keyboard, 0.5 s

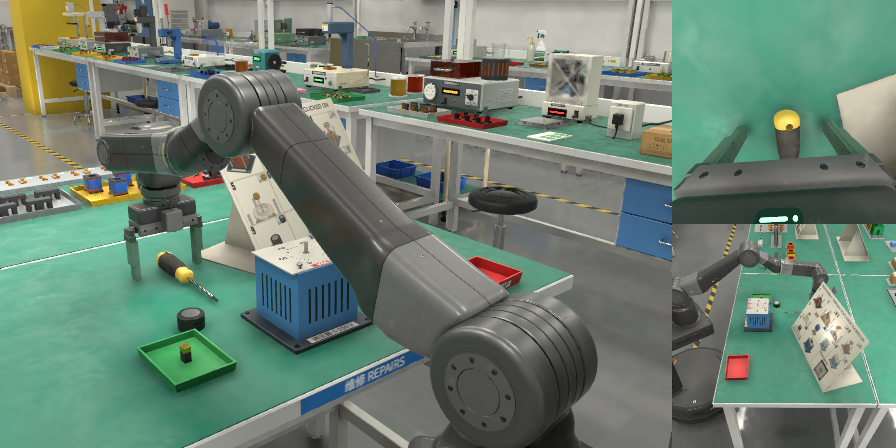R -307 455 1093, 0 100 0, 76 0 65, 110. Base. Camera 469, 0 32 95, 100 -1 0

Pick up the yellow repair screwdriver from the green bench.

> d2 r18 s2 q1 x1
